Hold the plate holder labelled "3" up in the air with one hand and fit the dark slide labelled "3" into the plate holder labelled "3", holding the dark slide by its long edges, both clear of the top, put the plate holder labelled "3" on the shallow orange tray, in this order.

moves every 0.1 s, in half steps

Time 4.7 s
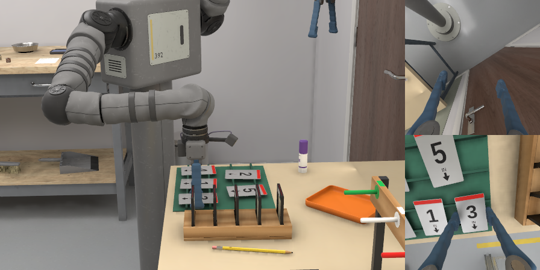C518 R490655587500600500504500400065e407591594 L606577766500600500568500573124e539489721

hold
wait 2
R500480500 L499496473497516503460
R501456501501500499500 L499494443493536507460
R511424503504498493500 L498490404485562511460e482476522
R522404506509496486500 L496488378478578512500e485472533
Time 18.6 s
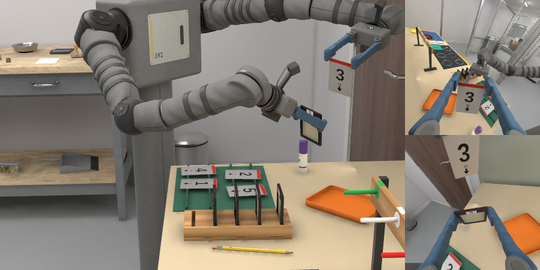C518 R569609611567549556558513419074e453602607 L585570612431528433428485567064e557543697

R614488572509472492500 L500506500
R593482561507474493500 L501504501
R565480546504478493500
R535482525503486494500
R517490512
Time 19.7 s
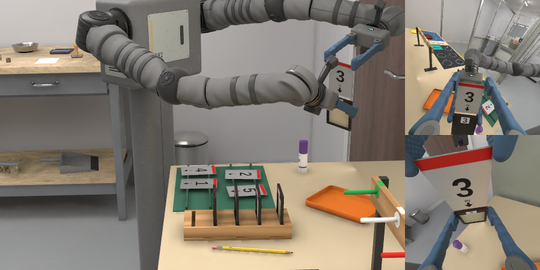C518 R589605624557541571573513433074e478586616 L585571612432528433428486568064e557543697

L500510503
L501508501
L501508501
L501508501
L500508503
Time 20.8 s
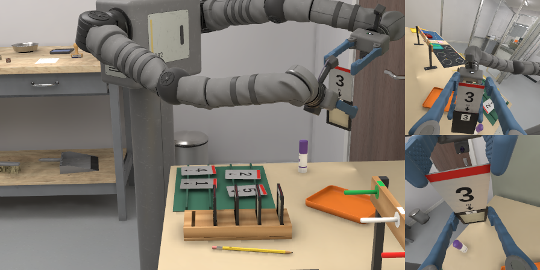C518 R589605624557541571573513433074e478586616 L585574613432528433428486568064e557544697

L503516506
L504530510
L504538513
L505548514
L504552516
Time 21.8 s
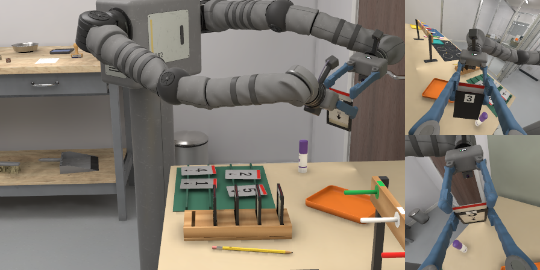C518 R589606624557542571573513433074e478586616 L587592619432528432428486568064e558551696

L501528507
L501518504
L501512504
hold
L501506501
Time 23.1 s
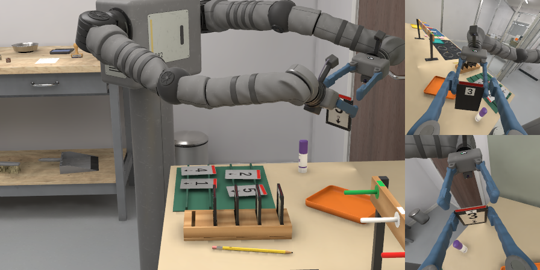C518 R589605624557541571573513433074e478586616 L590591623432528432428486568090e561551699

R496506481483498494500 L544436533
R494508462464494485500 L533446524
R491518435439488475500 L518466513
R490528413417482470500e474488472
R489538403405476471500e473490474
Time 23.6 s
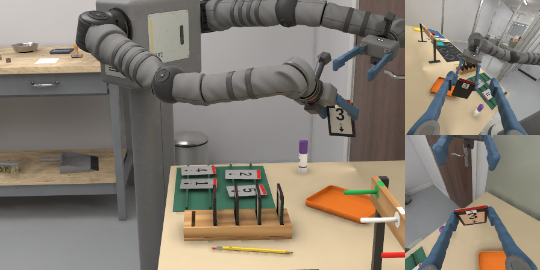C518 R588608614560555558577481439074e475584612 L597581628432528433428486568090e566548704

R488548402400472476500
R488558405399468483500
R487564408401464488500
R487570416401458497500
R487574422402456504500
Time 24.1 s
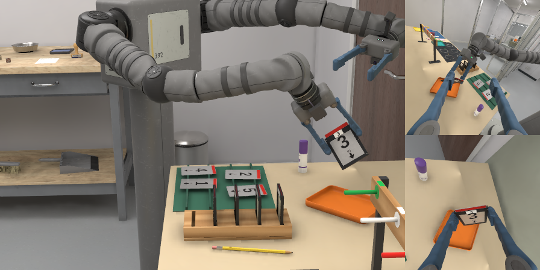C518 R585621593558578521581441494074e469582607 L597580628432528433428486568090e566548704

R489578433403454511500
R491582440407452518500
R492584450410452527500
R494580462413452533500e528476512
R497566476428460532500e533464515
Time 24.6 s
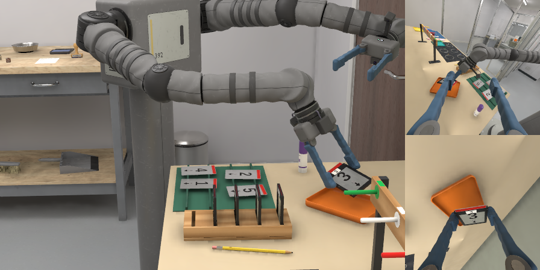C518 R583640580546586479576474559074e471581608 L597581628432528433428486568090e566548704

R496548484447470528500e533462515 L500500500
R495528491470484517500e522476512
R497512497487492509500
hold
hold
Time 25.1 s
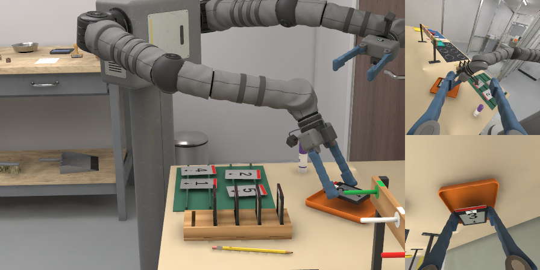C518 R582647577539585464568500573074e476576611 L597581628432528433428486568090e566548704

hold
hold
hold
R500512500504500504500
R500524500508500509500
R500530500
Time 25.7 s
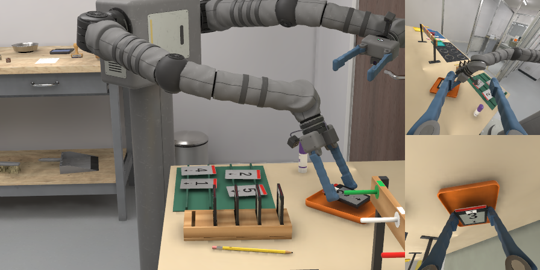C518 R583649577536587467568500573074e478577612 L597581628432528433428486568090e566548704

R500528500
R499522501
R500516500
R500508500
hold
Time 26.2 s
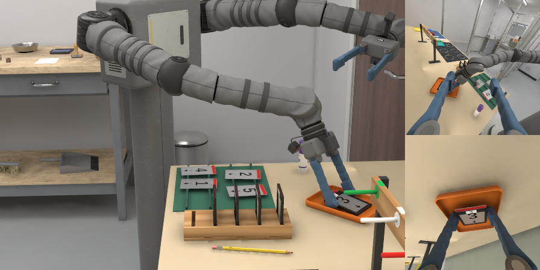C518 R583653578535587467568500573074e479579615 L597581628432528433428486568090e566548704

hold
R500500500501500501510
R500500500501500501507
hold
hold
hold
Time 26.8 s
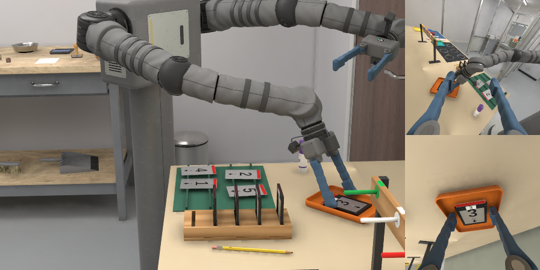C518 R582653578535588467568500573082e480579615 L597581628432528433428486568090e566548704

hold
R500498500
R500480500
R500458500
R497426503
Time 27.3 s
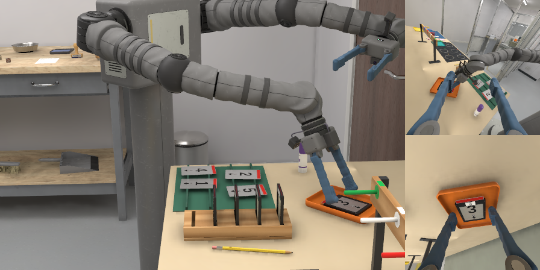C518 R583649578535588467568500573082e479577614 L597581628432528433428486568090e566548704

R493406504
R485392511
R481396518
R478412521
R482434516
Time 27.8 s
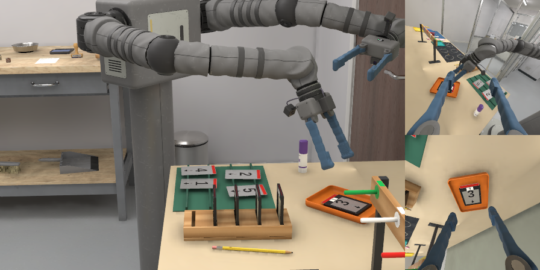C518 R579627581535587467568500573082e473564607 L597581628432528433428486568090e566548704

R488462511
hold
hold
hold
hold
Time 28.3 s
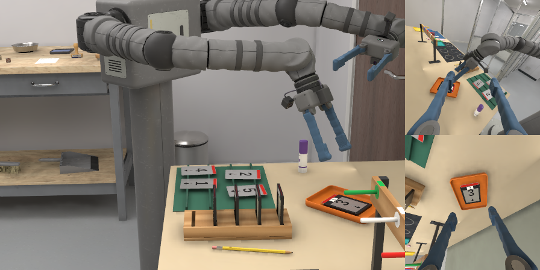C518 R578624582535588467568500573082e472560605 L597581628432528433428486568090e566548704

hold
hold
hold
hold
hold
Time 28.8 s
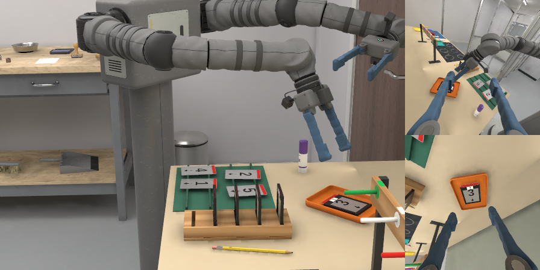C518 R578624582535588467568500573082e472560605 L597581628432528433428486568090e566548704

done
